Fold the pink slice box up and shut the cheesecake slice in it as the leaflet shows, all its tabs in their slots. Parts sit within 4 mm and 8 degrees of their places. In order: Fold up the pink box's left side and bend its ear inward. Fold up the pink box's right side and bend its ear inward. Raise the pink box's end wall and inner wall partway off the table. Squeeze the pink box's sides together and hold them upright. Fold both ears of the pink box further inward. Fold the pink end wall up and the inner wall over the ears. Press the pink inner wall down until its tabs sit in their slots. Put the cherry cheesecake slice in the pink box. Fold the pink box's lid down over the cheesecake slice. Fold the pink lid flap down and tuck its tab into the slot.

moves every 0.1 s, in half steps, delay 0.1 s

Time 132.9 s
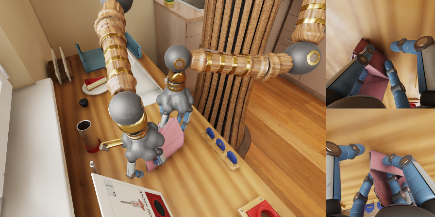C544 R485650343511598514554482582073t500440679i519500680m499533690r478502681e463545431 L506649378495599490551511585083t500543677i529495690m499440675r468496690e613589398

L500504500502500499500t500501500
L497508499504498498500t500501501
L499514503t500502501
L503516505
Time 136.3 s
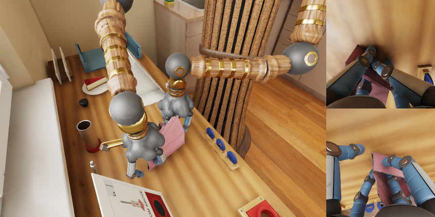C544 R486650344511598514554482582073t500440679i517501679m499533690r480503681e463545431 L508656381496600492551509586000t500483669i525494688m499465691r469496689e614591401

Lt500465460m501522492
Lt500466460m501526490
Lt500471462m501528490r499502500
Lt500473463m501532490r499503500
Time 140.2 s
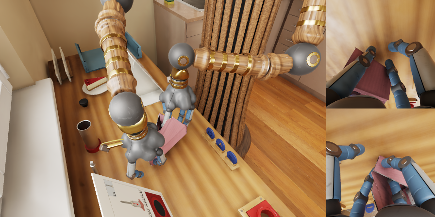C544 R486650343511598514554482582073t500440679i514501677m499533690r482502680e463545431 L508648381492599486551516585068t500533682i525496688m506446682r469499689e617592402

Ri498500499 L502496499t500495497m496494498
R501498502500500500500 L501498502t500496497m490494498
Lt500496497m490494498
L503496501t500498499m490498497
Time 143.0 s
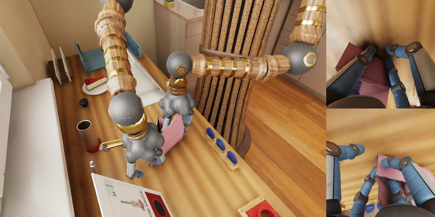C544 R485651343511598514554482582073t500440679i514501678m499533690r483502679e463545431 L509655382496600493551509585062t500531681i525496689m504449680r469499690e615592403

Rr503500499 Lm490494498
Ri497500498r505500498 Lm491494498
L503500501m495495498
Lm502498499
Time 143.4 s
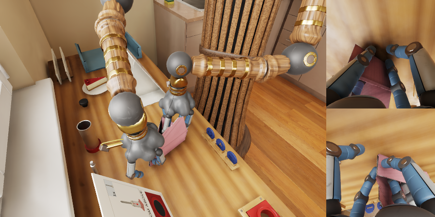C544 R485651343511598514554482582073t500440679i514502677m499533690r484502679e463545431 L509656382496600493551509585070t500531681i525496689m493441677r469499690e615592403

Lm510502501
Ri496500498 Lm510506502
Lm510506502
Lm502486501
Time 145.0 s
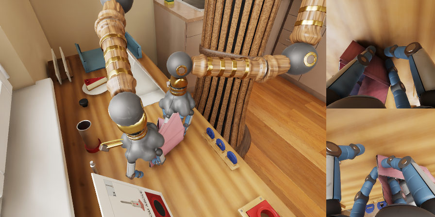C544 R485651343511598514554482582073t500440679i514501677m499533690r485502679e463545431 L509656382496600493551509585077t500526678i525496689m501429679r469499690e615592403

Lt500504503m500504499
Lt500503502m495501498
Lt500501501m492498497
L504498504t500499500m491495497
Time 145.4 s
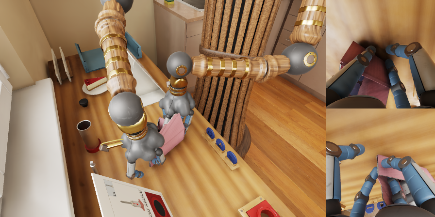C544 R485651343511598514554482582073t500440679i514502677m499533690r485502679e463545431 L509656382496600493551509585080t500530681i525496689m497430677r469499690e615592403

L510496515495500503500t500497498m493494498
L517494529489500505500t500497497m499495501
R504496503 L522486538486500507500t500497498m506500503
L522478538484500508500t500498499m510506503
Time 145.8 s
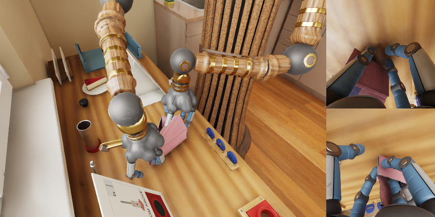C544 R485651343511598514554482582073t500440679i514502677m499533690r485502679e463545431 L511654386492599486551516584085t500526678i525495689m494422677r469499690e620596409

L513472527487500506500t500499500m510507503
L506470513491500504500t500501501m509509501
L498476496t500502501m504510500e496492484
Ri496500498 L493482486m498508499
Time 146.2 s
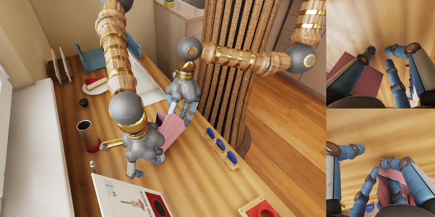C544 R486650343511598514554482582073t500440679i511502676m500534690r486502678e463545431 L513648389488597479550524583076t500527679i525495689m505431679r469499690e623598412

Ri495500497m498498500 L490484480t500500499m490502498
Ri493500496r503500499 L487484479m490495497
Rm499499500 L488486481m490494497
Ri495500498r504500498 L490488480498500501500t500500501m494492498
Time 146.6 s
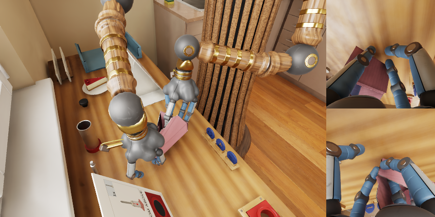C544 R485651343511598514554482582072t500440679i509502675m499532690r485502679e463545431 L510645384489597479550523583077t500527678i525496689m494430676r469500690e620596407

Ri497501498 L494492487t500505502m502497501
Lt500506502m506500502
L502498499t500505502m506502502
hold
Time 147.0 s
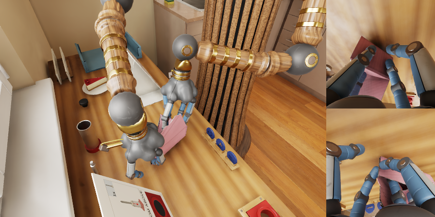C544 R485651343511598514554482582072t500440679i509501675m499532690r486501679e463545431 L509645383489597479550524583086t500532681i525498689m497427678r469500690e619595406

hold
Lt500498499m501501500
Lt500498498
L500504500502500499500t500497498
L498510496505500497500
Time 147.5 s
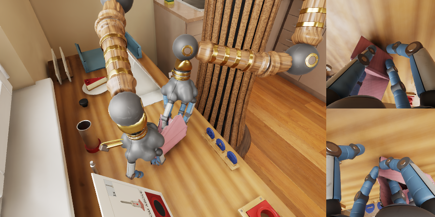C544 R485651343511598514554482582072t500440679i509501675m499532690r486501679e463545431 L509645383489597479550524583084t500531680i525498689m498428678r469500690e619595406

L498514492507500496500
L496518488509500496500
L495518487511500495500
L495516485513500494500
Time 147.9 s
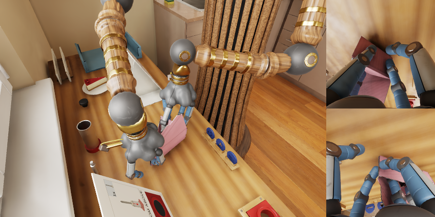C544 R485651343511598514554483582072t500440679i509500675m499532690r486499678e463545431 L508649381493599487551515584082t500529679i526500689m498428678r469502690e616593403

L495512485511500495500t500499498
L494508483505500497500
L494506487502500499500t500499499
Lm501501500
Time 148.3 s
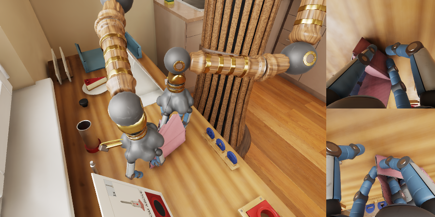C544 R485650343511598514554483582072t500440679i511499676m499532690r483499680e463545431 L506651379496600492552509585081t500528677i525500689m498428678r469503690e612590400

L500502496501500502500r499496500
Lt500501501i501495500
L500502496
hold
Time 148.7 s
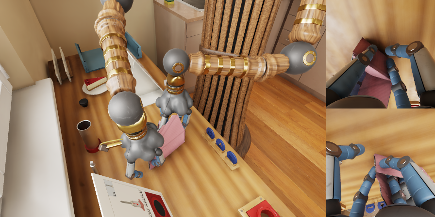C544 R485650343511598514554483582072t500440679i511498676m499532690r483499680e463545431 L506651379496600493552508585081t500529678i524500688m499428678r469503690e612590400

hold
hold
Lt500503502m501508502
Lt500502501m501506503
Lm501506503
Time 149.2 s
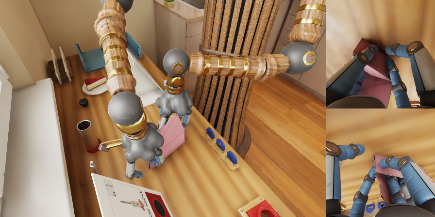C544 R485650343511598514554483582072t500440679i511498676m499532690r483499680e463545431 L506651378496600493552508585080t500531680i524500688m499431679r469503689e612590400

Lm501506502
Lm502506502
Lt500498499m501506502
Lt500497498m500506502
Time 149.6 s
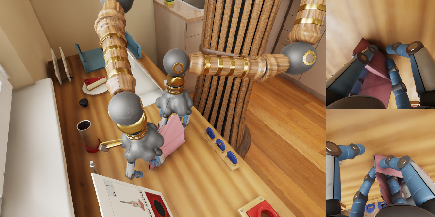C544 R485650343511598514554483582072t500440679i511498676m499532690r483499680e463545431 L506651378496600493552508585074t500531679i524500688m501437682r469503689e612590400

Lt500497498m499506502
hold
hold
hold
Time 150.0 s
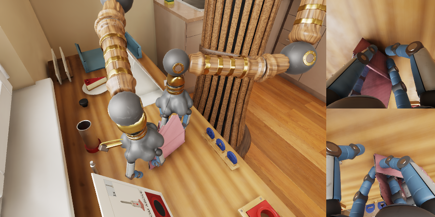C544 R485650343511598514554483582072t500440679i511498676m499532690r483499680e463545431 L506651378496600493552508585066t500528677i524500688m500442685r469503689e612590400

hold
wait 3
Lt500506504m500500498
Lm500515497
hold
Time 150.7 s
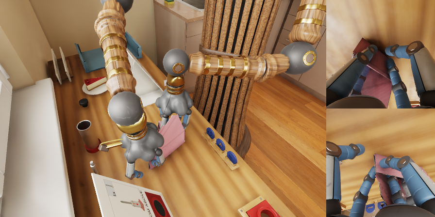C544 R485650343511598514554483582072t500440679i511498676m499532690r483499680e463545431 L506651378496600493552508585068t500531680i524500688m500444684r469503689e612590400

Lm500510499
Lm500499501
Lm500494502
hold
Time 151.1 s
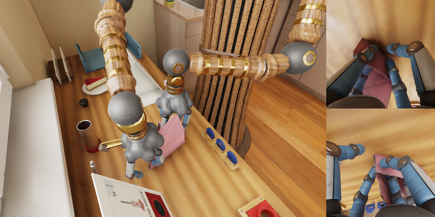C544 R485650343511598514554483582072t500440679i512498676m499532690r483499680e463545431 L506651378496600493552508585061t500534681i525500688m500453683r469503689e612590400

hold
hold
hold
Lm500513498
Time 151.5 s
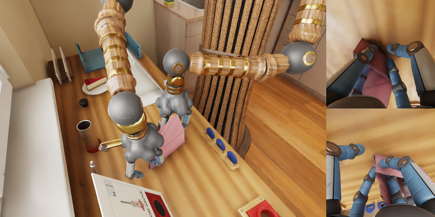C544 R485650343511598514554483582072t500440679i512498676m499532690r483499680e463545431 L506651378496600493552508585065t500534681i525500688m500449684r469503689e612590400

Lm500512499
Lm500508499
Lm500499501
Lm500496501
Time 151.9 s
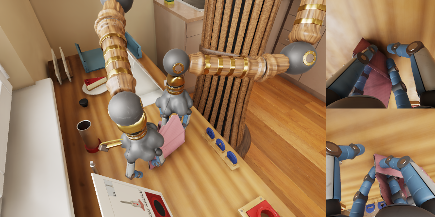C544 R485650343511598514554483582072t500440679i512498676m499532690r483499680e463545431 L506651378496600493552508585057t500534681i525500688m500457684r469503689e612590400

Lm500496501
Lm500498500
hold
hold
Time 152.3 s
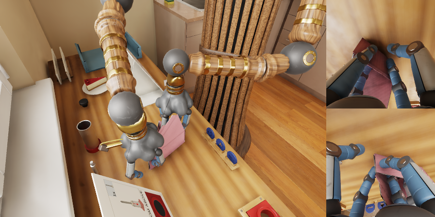C544 R485650343511598514554483582072t500440679i512498676m499532690r483499680e463545431 L506651378496600493552508585061t500534681i525500688m500453684r469503689e612590400

hold
hold
hold
hold
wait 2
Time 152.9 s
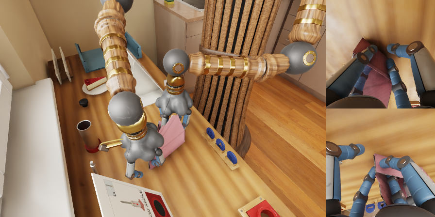C544 R485650343511598514554483582072t500440679i512498676m499532690r483499680e463545431 L506651378496600493552508585061t500534681i525500688m500453684r469503689e612590400

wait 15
Lt500490501m500513497
hold
Lt500490500m500509498
Lt500486496m500500501
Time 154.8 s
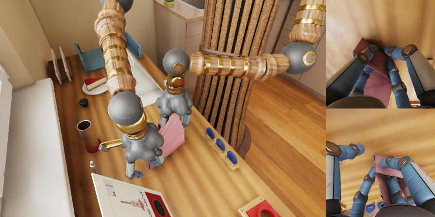C544 R485650343511598514554483582072t500440679i512498676m499532690r483499680e463545431 L506651378496600493552508585042t500524682i525500688m500462683r469503689e612590400

Lt500484495m500496501
Lt500484494
hold
hold
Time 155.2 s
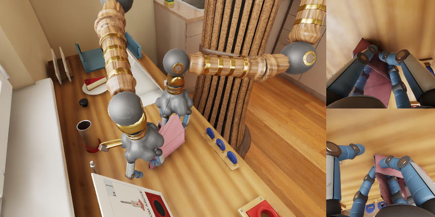C544 R485650343511598514554483582072t500440679i512498676m499532690r483499680e463545431 L506651378496600493552508585027t500505676i525500688m500458684r469503689e612590400

hold
hold
Lt500494495m500510499
Lt500494496
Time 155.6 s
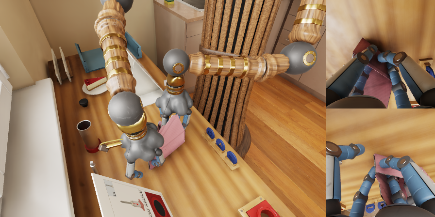C544 R485650343511598514554483582072t500440679i512498676m499532690r483499680e463545431 L506651378496600493552508585023t500502674i525500688m500459684r469503689e612590400

Lt500495496m500507499
Lm500502500
Lt500498498m500499500
Lt500499498
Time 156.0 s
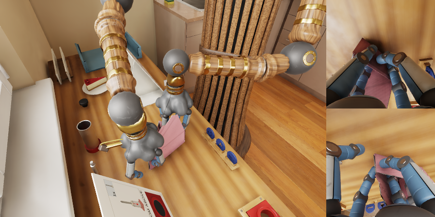C544 R485650343511598514554483582072t500440679i512498676m499532690r483499680e463545431 L506651378496600493552508585017t500500672i525500688m500463684r469503689e612590400

hold
hold
Lt500494495
Lt500492494
Lt500491493
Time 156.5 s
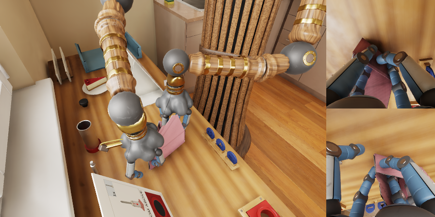C544 R485650343511598514554483582072t500440679i512498676m499532690r483499680e463545431 L506651378496600493552508585017t500499671i525500688m500462684r469503689e612590400

Lt500491493
Lt500491493m500501500
Lt500491493
hold
